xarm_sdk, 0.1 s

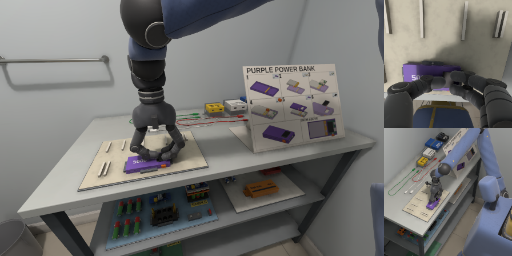R 505 -15 28, 0 -1 -100, 0 -100 1, 7, tips 0 -16 158, 15 13 160, -15 14 160. Base. Head -14 28. Camera 142 -25 314, 86 -21 -47, -24 -97 0
arm.set_servo_cartesian([504.8, -15.2, 27.5, 179.6, 0.0, -0.1])
arm.set_gripper_position(39)
arm.move_thumb(0.0, -16.0, 157.9)
arm.move_index(15.2, 13.4, 159.7)
arm.move_middle(-15.2, 13.8, 159.5)
base.move(0.0, 0.0, 0.0)
head.move(-14.0, 27.9)

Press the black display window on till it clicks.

arm.set_servo_cartesian([504.4, -15.8, 16.7, 179.5, 0.1, 0.0])
arm.set_gripper_position(34)
arm.move_thumb(0.0, -15.0, 158.9)
arm.move_index(15.2, 14.3, 159.8)
arm.move_middle(-15.2, 13.7, 160.6)
base.move(0.0, 0.1, 0.0)
